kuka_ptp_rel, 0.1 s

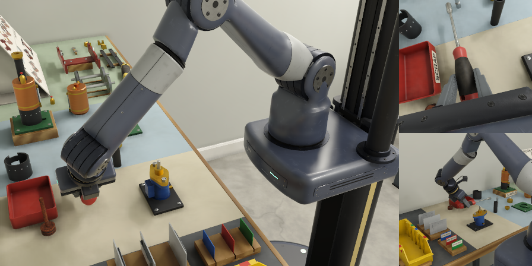R joints -11 60 70 -40 65 122, 592 -33 911, 0 -60 -80, -100 -1 1, 33. Torso joints 563. Base. Camera 667 758 1519, -35 -78 -52, -91 40 0

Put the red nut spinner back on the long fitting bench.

PTP_REL {A1 -0.01, A2 1.11, A3 -0.30, A4 -0.23, A5 -0.47, A6 0.62}
GRIP(0.0)
